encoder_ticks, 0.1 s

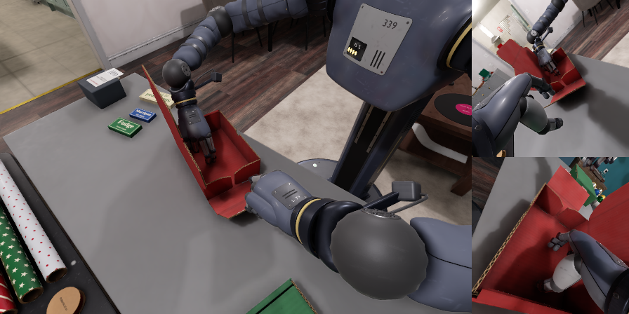R joints 62 47 -72 96 97 -60 -47, 520 -136 17, 1 1 -100, 8 100 1, 73, tips 15 2 124, 24 91 125, 6 91 125, -10 40 66, -21 39 59. L joints 80 61 -80 101 127 -59 -59, 505 176 145, 2 -24 -97, -6 97 -24, 49, tips 15 -11 124, 24 -75 126, 6 -76 125, -10 -41 61, -22 -40 55. Torso joints 592. Base. Camera 644 337 526, -28 -59 -75, -88 47 -5
2752,2586,1232,3141,3150,1365,1513,73,15,2,124,24,91,125,6,91,125,-10,40,66,-21,39,59,2958,2743,1134,3194,3488,1375,1376,49,15,-11,124,24,-75,126,6,-76,125,-10,-41,61,-22,-40,55,592,0,0,2048

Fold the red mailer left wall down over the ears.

2745,2579,1223,3126,3148,1361,1503,72,14,4,124,24,90,125,7,91,127,-10,40,66,-21,39,59,2952,2746,1141,3178,3498,1359,1356,52,15,-13,124,24,-80,126,7,-80,125,-10,-39,64,-22,-40,57,592,0,0,2048
